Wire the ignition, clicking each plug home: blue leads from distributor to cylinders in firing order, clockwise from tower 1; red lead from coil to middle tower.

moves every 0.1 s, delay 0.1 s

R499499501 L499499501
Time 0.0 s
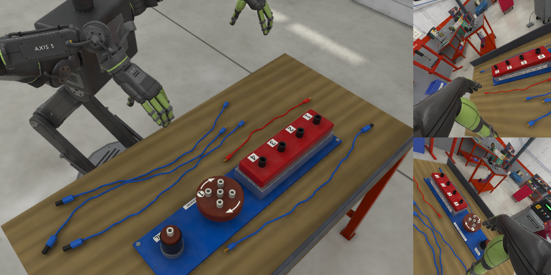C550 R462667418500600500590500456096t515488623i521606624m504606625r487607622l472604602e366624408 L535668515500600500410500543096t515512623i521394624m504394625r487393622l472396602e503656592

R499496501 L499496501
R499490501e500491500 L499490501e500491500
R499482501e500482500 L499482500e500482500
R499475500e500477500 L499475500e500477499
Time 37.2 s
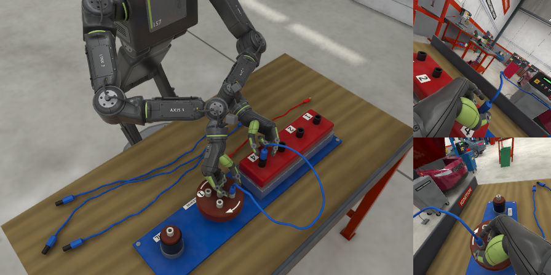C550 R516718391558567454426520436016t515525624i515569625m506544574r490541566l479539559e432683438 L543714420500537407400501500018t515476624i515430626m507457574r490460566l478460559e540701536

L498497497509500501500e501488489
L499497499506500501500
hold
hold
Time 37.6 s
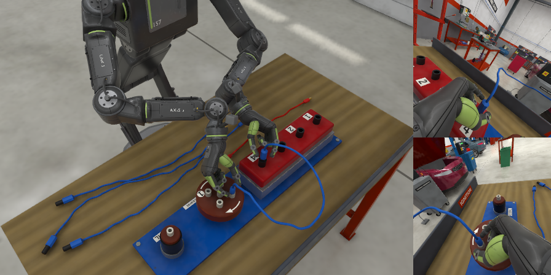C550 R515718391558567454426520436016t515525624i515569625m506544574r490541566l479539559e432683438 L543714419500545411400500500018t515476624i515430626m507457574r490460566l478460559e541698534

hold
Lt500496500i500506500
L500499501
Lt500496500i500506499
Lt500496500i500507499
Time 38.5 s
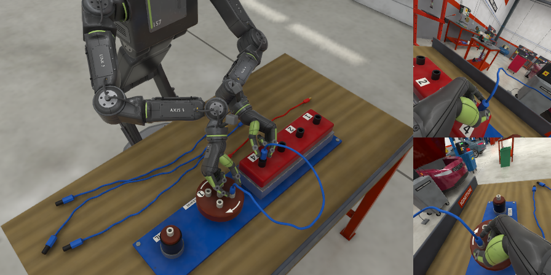C550 R516718391558567454426520436016t515525624i515569625m506544574r490541566l479539559e432683438 L543714418500545411400500500007t515470624i515439626m507457574r490460566l478460559e541698533

Lt504465484i507533482m500500497r500500497
Lt505461480i508536478m500500497l501499497
Lt505461480i508537477m500500497r500500497
Li508538477m500500497r500500497l501500498
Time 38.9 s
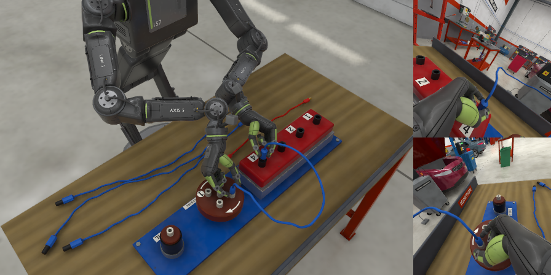C550 R516718391558567454426520436016t515525624i515569625m506544574r490541566l479539559e432683438 L542714418500545411400500500003t516467623i516442625m507457570r490460563l479460556e541698533

Lt505461479i508538476m500500497r500500497l500500498
Lm500500497r500500497l500500498
hold
Li508539476m500500497r500499497l500499498
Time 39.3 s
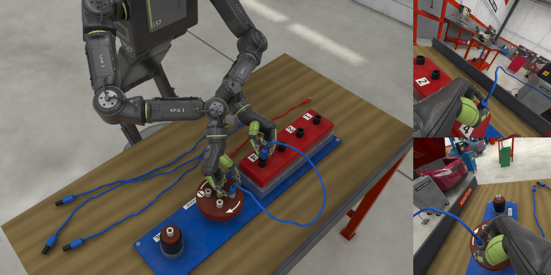C550 R515718391558567454426520436016t515525624i515569625m506544574r490541566l479539559e432683438 L542714418500545411400500500003t516466623i516441625m507456567r490460559l479460554e541698533

hold
hold
L500501501m500499498r500499498l500499498
L500503501
L500507501
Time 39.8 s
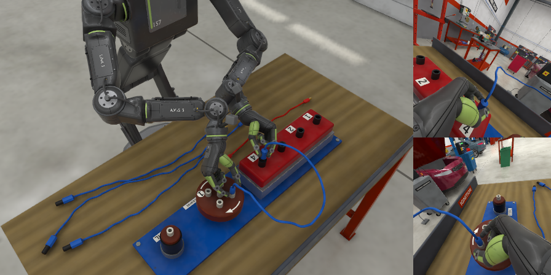C550 R515718391558567454426520436016t515525624i515569625m506544574r490541566l479539559e432683438 L542714418500545411400500500003t516466623i516441625m507456564r490459557l478458551e540698533

L500510501t505461478i509540474m500499499r500498499
L499510502
Lt504461479
Lt503463480i509542473
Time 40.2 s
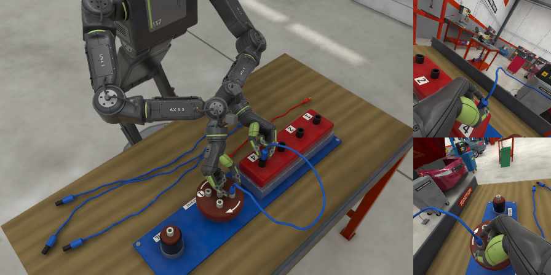C550 R515718391558567454426520436016t515525624i515569625m506544574r490541566l479539559e432683438 L542715418500544410400501500003t518465622i516440625m507455563r490457556l478458551e540699533

hold
hold
L500510502
L500513502
L499515503
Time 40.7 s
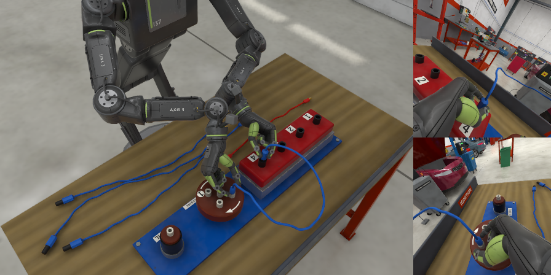C550 R515718391558567454426520436016t515525624i515569625m506544574r490541566l479539559e432683438 L542715418500544410400501500002t518464622i516440625m507455563r490457556l478458551e540699533

L499516503t503462479i508542474
L499516502
hold
hold
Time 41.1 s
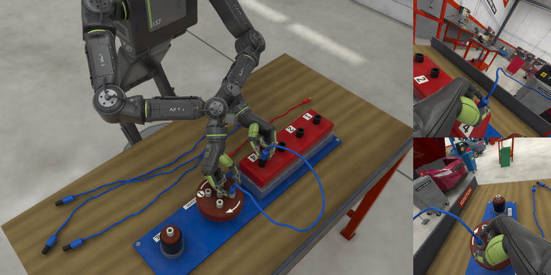C550 R515718391558567453426520436016t515525624i515569625m506544574r490541566l479539559e432683438 L542716418500543410400501501002t519463622i517439625m507455563r490457556l478458551e539699533

L498517503
L496518504
hold
hold
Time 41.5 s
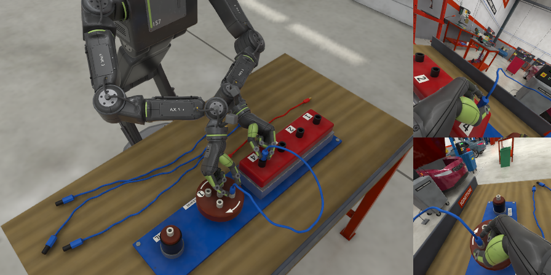C550 R516718391558567454426520436016t515525624i515569625m506544574r490541566l479539559e432683438 L542716418500543410400502500001t520462622i517437625m507455563r490457556l478458551e539700533

hold
L496518505
L495518506
L495517505
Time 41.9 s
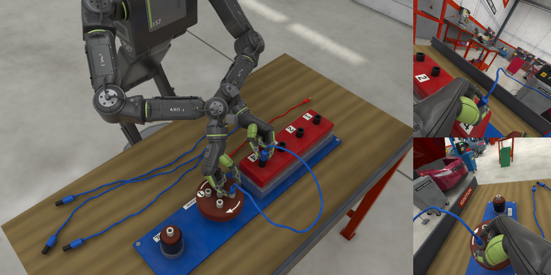C550 R516718391558567454426520436016t515525624i515569625m506544574r490541566l479539559e432683438 L541717418500543410400502500000t519460622i518436626m507455563r490457556l478458551e538700533

L496514504
L496513503
L498513502
L498513503
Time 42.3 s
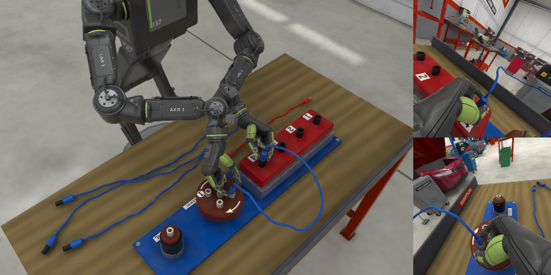C550 R516718391558567454426520436016t515525624i515569625m506544574r490541566l479539559e432683438 L541717418501543410400502500000t519460622i518435626m507455563r490457556l478458551e538700533

L498513504
hold
hold
hold
L502504503e503498500
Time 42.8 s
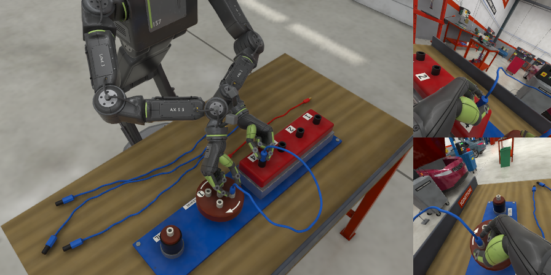C550 R515718391558567454426520436016t515525624i515569625m506544574r490541566l479539559e432683438 L541717418500543410400502500000t519460622i518435626m507455563r490457556l478458551e538700533

L505497502e506494499
L505496502
hold
hold
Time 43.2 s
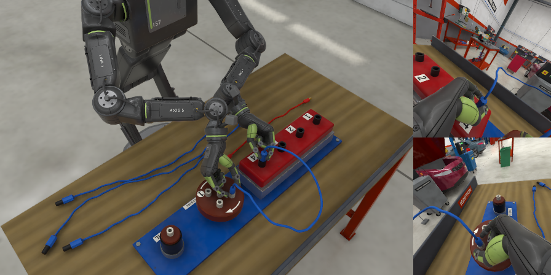C550 R515718390558567454426520436016t515525624i515569625m506544574r490541566l479539559e432683438 L541716418499545411400500501000t516460622i516436625m507455563r490457556l478458551e539699533

Rt500498500i500501500 L504500504t504473486i506536482
R500498502 Lt501490496i501513496
R499496503t500498500i500501500 L504498505t500501500i500499500
R497493504500499501500 L503495507t500501499i500496500
R495488505500497504500 L503490510t500502499i500494500
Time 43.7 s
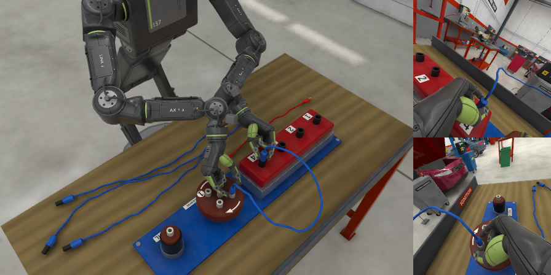C550 R515717391558567454426520436019t515523624i515570625m506544574r490541566l479539559e431682437 L541716418499545411400500501005t516465623i516435626m507455563r490457556l478458551e540699534

R492482507501496507500 L502485514t500508500i500493500m500501505r500502504l500502504
R489475510501494510500 L502481517501500500500t500509501i499496500m500502507l500501503
R487469510501492513500 L501479519502500499500i499501500m499502507r500502507l501502506
R483463510502491515500e492476491 L499475523505501498500t500503501m499500506r500500504l500501502e516491508
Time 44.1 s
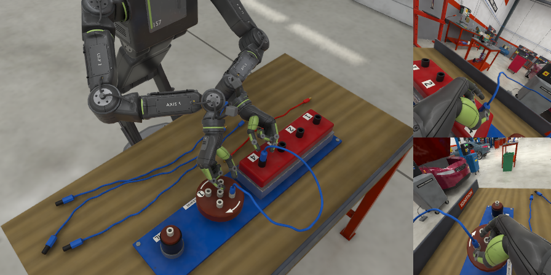C550 R511709394553574459429512431019t515523624i515570625m506544574r490541566l479539559e428677435 L542710424500546411400500500016t515473623i515429626m507456568r490459559l478459554e545699538

R478460509502490516500e489472491 L497472527508502498500m500500502r500500503l501502503e519487508
R470461507502490517500e482473492 L496471531511502498500m500500502r500500502l501501503e518485506
R462466505502490517500 L494472534514502497500m500500502e515484504
R455478500502490517500 L491475536517503496500r500500502e513482501
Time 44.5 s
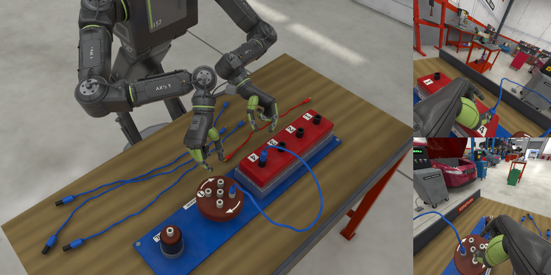C550 R500693398539587468439498421019t515523624i515570625m506544574r490541566l479539559e420665431 L541699436500557418400503503016t515475624i515431626m506457572r490459564l479461558e552693540

R450492496502490517500 L488477537518503496500m500500502r500500502l500500501e511481497
R448504495502490517500 L486483539519503496500e508483496
R449510495502490516500 L485489539520504496500r500501501e505485495
R455512496502491515500 L486494535518503496500e504487495
